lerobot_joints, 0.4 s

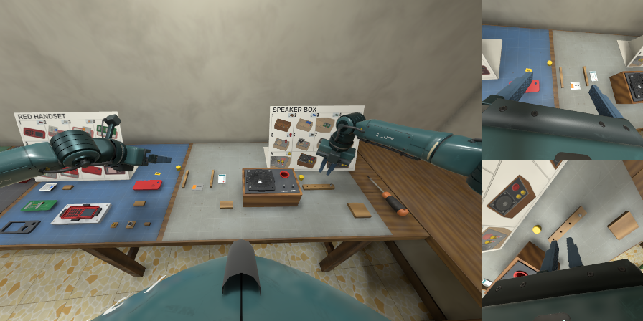R joints 83 46 -97 69 -89 76 55, 553 -334 109, 0 2 -100, -52 -85 -2, 17. L joints 84 77 -93 120 -123 45 43, 509 297 218, 68 -19 -71, -25 -97 3, 110. Torso joints 442. Base. Head 0 43. Camera 112 0 573, 73 0 -68, 0 -100 0
{"right_j1.pos": 83.1, "right_j2.pos": 45.8, "right_j3.pos": -97.4, "right_j4.pos": 69.4, "right_j5.pos": -89.1, "right_j6.pos": 76.5, "right_j7.pos": 55.0, "right_grip.pos": 16, "left_j1.pos": 83.7, "left_j2.pos": 77.0, "left_j3.pos": -92.8, "left_j4.pos": 119.9, "left_j5.pos": -123.0, "left_j6.pos": 45.2, "left_j7.pos": 42.5, "left_grip.pos": 100, "t1.pos": 442.3, "forward.pos": 0.0, "left.pos": 0.0, "turn_left.pos": 0.0, "pan.pos": 0.1, "tilt.pos": 43.0}

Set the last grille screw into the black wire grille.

{"right_j1.pos": 80.3, "right_j2.pos": 47.7, "right_j3.pos": -97.3, "right_j4.pos": 64.9, "right_j5.pos": -89.3, "right_j6.pos": 73.9, "right_j7.pos": 30.6, "right_grip.pos": 16, "left_j1.pos": 83.7, "left_j2.pos": 77.0, "left_j3.pos": -92.8, "left_j4.pos": 119.9, "left_j5.pos": -123.0, "left_j6.pos": 45.2, "left_j7.pos": 42.5, "left_grip.pos": 100, "t1.pos": 442.3, "forward.pos": 0.0, "left.pos": 0.0, "turn_left.pos": 0.0, "pan.pos": 0.1, "tilt.pos": 43.0}
